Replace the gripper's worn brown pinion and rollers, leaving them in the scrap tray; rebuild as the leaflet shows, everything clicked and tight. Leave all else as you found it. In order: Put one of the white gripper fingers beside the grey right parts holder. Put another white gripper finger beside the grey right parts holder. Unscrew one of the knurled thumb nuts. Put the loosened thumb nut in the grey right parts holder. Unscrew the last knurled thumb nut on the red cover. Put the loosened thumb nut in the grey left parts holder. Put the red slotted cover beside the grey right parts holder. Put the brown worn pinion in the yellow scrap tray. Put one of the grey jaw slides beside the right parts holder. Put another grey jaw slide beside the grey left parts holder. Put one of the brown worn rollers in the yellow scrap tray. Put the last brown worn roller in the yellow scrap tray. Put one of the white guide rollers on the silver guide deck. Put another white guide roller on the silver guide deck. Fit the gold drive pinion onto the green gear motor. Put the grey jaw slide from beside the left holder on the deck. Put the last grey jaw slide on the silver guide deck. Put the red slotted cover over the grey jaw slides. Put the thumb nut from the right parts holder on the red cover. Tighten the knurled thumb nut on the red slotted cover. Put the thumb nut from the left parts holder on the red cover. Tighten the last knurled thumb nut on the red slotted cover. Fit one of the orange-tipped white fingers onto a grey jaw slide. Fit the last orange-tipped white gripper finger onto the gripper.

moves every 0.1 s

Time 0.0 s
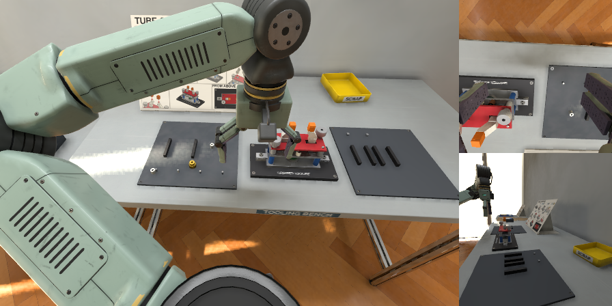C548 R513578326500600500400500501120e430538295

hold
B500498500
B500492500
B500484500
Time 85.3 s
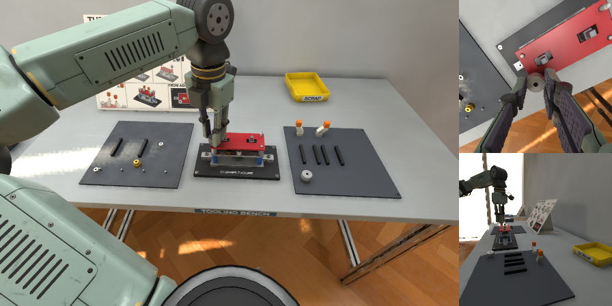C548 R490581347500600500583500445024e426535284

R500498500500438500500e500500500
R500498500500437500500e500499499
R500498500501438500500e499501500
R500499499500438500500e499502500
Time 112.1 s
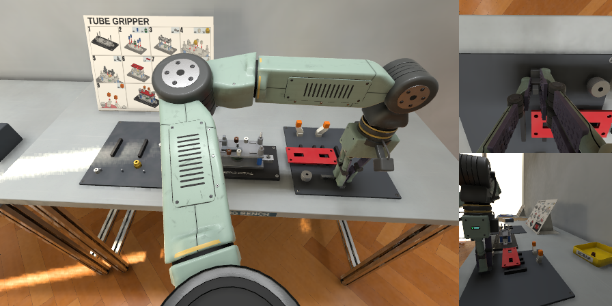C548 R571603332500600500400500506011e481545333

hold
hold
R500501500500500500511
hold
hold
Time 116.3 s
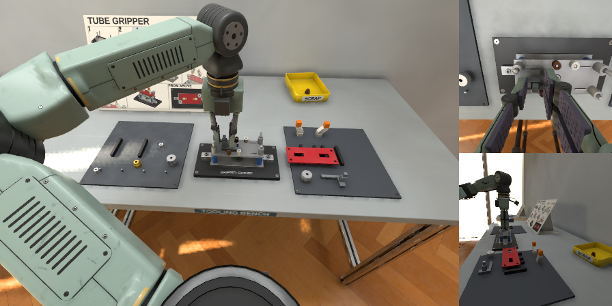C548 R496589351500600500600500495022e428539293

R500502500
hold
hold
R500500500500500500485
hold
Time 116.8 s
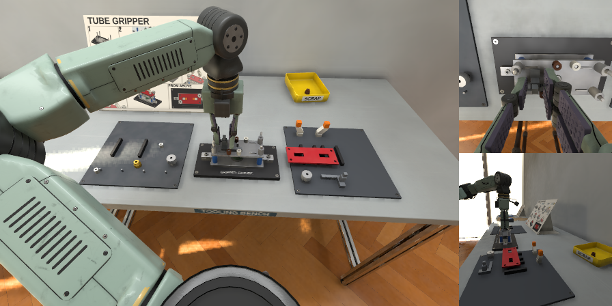C548 R496589351500600500600500495021e428539293

hold
hold
hold
hold
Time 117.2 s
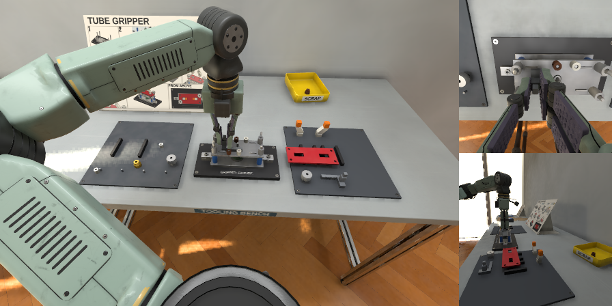C548 R496589351500600500600500495012e428539293

hold
hold
R500499500
R500494500
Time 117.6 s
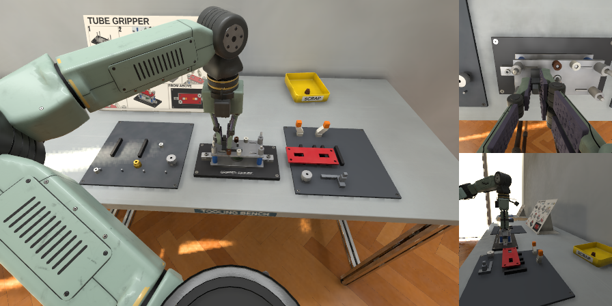C548 R496589351500600500600500495011e428539293

R500487500
R500479500
R498473499
R486471496
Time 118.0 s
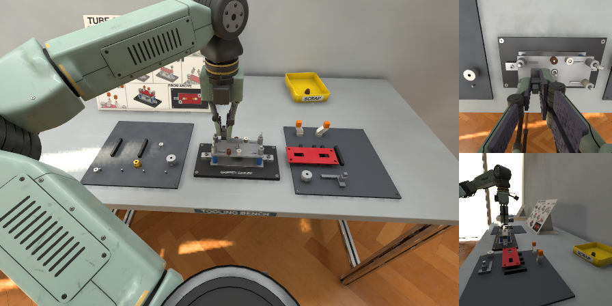C548 R496582351500600500600500495011e429536292

R471474491
R456487487
R448502485
R447516485
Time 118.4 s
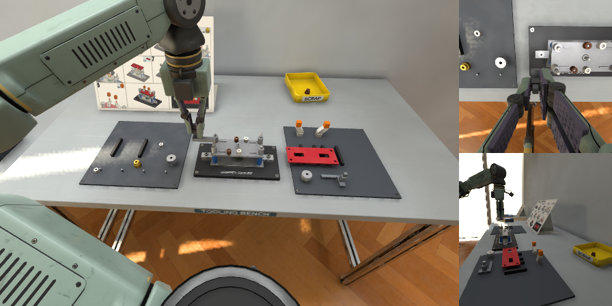C548 R477576346501600500600499495011e422537280

R450525485
R452530485
R453532486e485519463
R457534488e491509464
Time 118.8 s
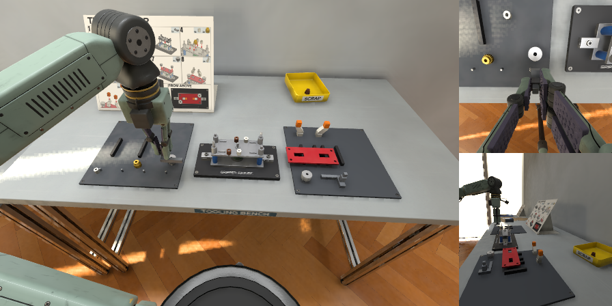C548 R459587341501600500600499495011e414547264

R464534490
R478530493
R491524497
R499516500500501501500
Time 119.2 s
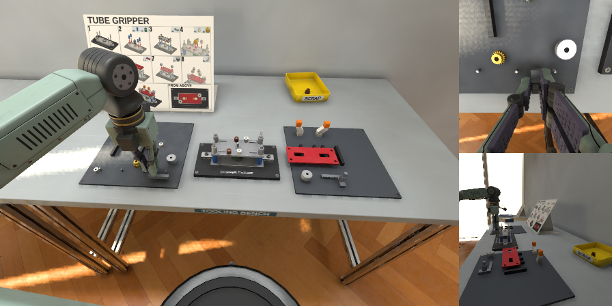C548 R449601337500600500600500495011e412551256

R501510500
R501505500500500500500
R500501500
hold
hold
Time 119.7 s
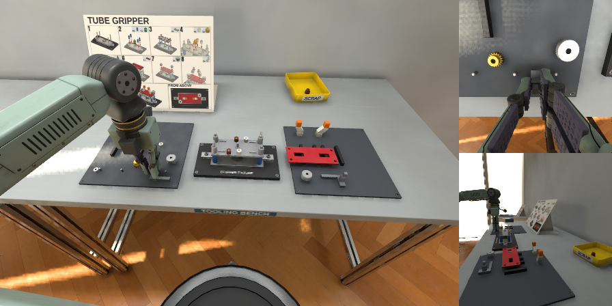C548 R449603338500600500600500494011e411553256

R500500500500500500510
hold
hold
hold
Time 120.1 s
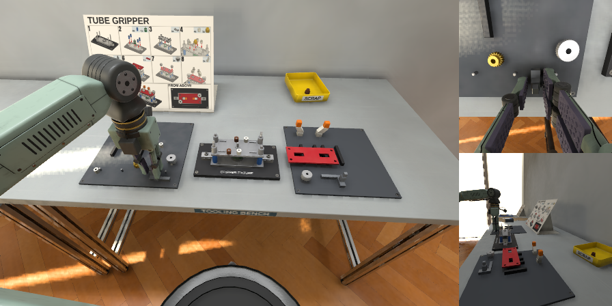C548 R449603338500600500600500494022e412553256

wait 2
R500496500
R500489500
R501479500500499500500
R502471501
